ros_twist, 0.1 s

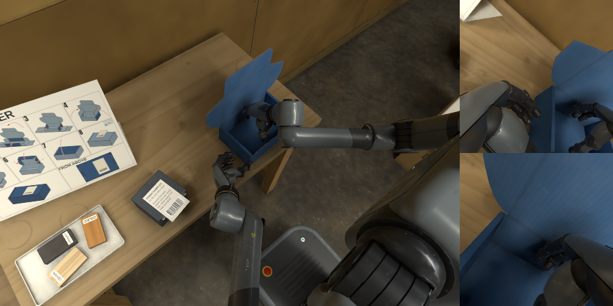R 537 -38 853, 0 0 -100, 100 -6 0, 83, tips 17 -3 124, 28 96 124, 6 96 124, -17 97 121. L 455 104 899, 16 -94 -31, -87 -28 41, 52, tips 17 -12 123, 27 -80 124, 6 -81 125, -16 -81 121. Base. Camera 187 406 1694, 34 -33 -88, -62 -78 5

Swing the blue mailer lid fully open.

right_twist: {linear: {x: 0.000, y: 0.000, z: 0.000}, angular: {x: 0.00, y: 0.00, z: 0.00}}
right_gripper: {position: 0.084}
right_thumb: {thumb_x: 0.000, thumb_y: 0.000, thumb_z: 0.000}
right_index: {index_x: 0.000, index_y: 0.000, index_z: 0.000}
right_middle: {middle_x: 0.000, middle_y: 0.000, middle_z: 0.000}
right_ring: {ring_x: 0.000, ring_y: 0.000, ring_z: 0.000}
left_twist: {linear: {x: 0.000, y: 0.000, z: 0.000}, angular: {x: 0.00, y: 0.00, z: 0.00}}
left_gripper: {position: 0.052}
left_thumb: {thumb_x: 0.000, thumb_y: 0.000, thumb_z: 0.000}
left_index: {index_x: 0.000, index_y: 0.000, index_z: 0.000}
left_middle: {middle_x: 0.000, middle_y: 0.000, middle_z: 0.000}
left_ring: {ring_x: 0.000, ring_y: 0.000, ring_z: 0.000}
cmd_vel: {linear: {x: 0.038, y: 0.000}, angular: {z: 0.00}}
